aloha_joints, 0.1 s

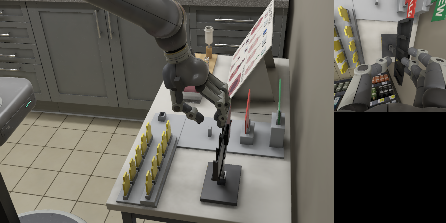R joints 18 28 26 95 -30 51 4, 702 20 221, 29 2 -96, 96 -7 28, 25, tips 0 -8 174, 30 54 178, 0 41 178, -30 54 178. Torso joints 737. Base. Camera 814 -834 835, -19 80 -57, 98 19 -6
[0.314, 0.489, 0.449, 1.652, -0.532, 0.895, 0.078, 0.17, 0.000, -0.008, 0.174, 0.030, 0.054, 0.178, 0.000, 0.041, 0.178, -0.030, 0.054, 0.178, 0.737, 0.000, 0.000, 0.000]

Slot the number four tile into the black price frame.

[0.326, 0.383, 0.469, 1.844, -0.475, 0.775, 0.140, 0.17, 0.000, -0.008, 0.174, 0.030, 0.055, 0.178, 0.000, 0.041, 0.178, -0.030, 0.054, 0.178, 0.737, 0.000, 0.000, 0.000]
